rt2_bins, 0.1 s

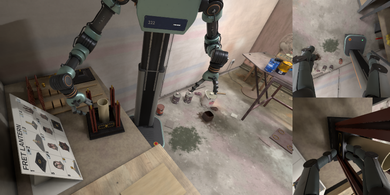R 403 -399 974, -12 33 -94, -33 88 35, 22, tips 0 -20 145, 12 19 147, -12 19 146. L 269 286 1055, 0 0 -100, 0 -100 0, 126, tips 0 75 145, 12 -74 147, -12 -74 147. Base. Camera 1031 -182 1669, -74 11 -67, 5 99 11

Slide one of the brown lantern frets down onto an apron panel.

0 129 114 135 121 125 133 208 128 128 128 128 128 128 128 128 128 128 128 128 128 128 128 0 128 128 128 128 128 128 128 128 128 128 128 128
